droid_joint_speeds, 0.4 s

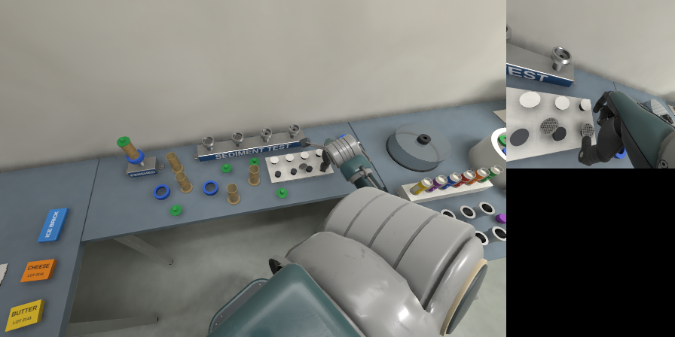R joints -30 30 32 108 14 -65 46, 302 -531 47, 1 0 -100, 54 -84 0, 31, tips 16 15 108, 16 79 108, 6 43 74, -10 40 66, -22 39 59. Torso joints 762. Base. Head -38 58. Camera 104 -48 710, 42 -33 -84, -62 -78 0

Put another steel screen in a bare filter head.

[-0.05, -0.03, 0.02, -0.07, 0.00, 0.12, -0.03, 0.68, 0.000, 0.000, 0.000, 0.000, 0.000, 0.000, 0.000, 0.000, 0.000, 0.000, 0.000, 0.000, 0.000, 0.000, 0.000, 0.000, 0.000, 0.000, 0.000, 0.00, 0.00]
